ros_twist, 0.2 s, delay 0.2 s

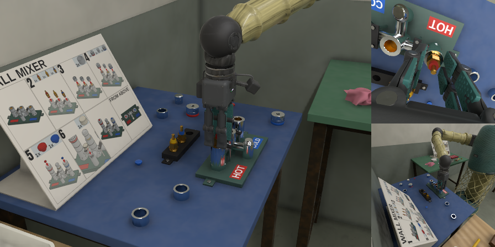R 748 170 948, 0 -1 -100, -22 98 -1, 31. Camera 335 876 1390, 52 -73 -45, -82 -58 -1

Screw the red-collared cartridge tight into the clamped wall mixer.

twist: {linear: {x: 0.000, y: -0.003, z: -0.002}, angular: {x: 0.01, y: 0.00, z: 0.14}}
gripper: {position: 0.031}
